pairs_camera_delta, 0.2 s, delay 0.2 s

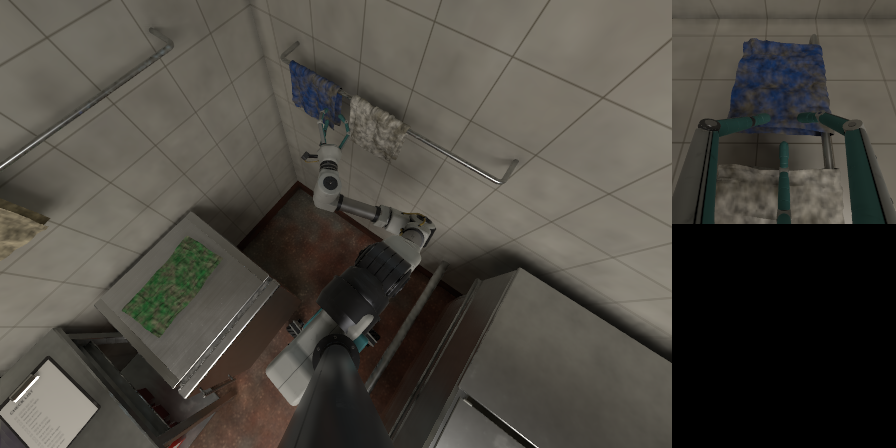R -17 -384 953, 3 -93 36, 49 -30 -82, 49, tips 0 -31 199, 26 15 200, -27 15 200. Base. Camera 1174, 0 -36 -93

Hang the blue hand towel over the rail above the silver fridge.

position x=-32 y=-36 z=+15 rotation rx=-0.1 ry=-1.8 rz=-4.5 grip=-9 thumb thumb_x=+0 thumb_y=+5 thumb_z=+0 index index_x=-5 index_y=-2 index_z=+0 middle middle_x=+5 middle_y=-3 middle_z=+0 | base forward=+0 left=+0 turn_left=+0.0
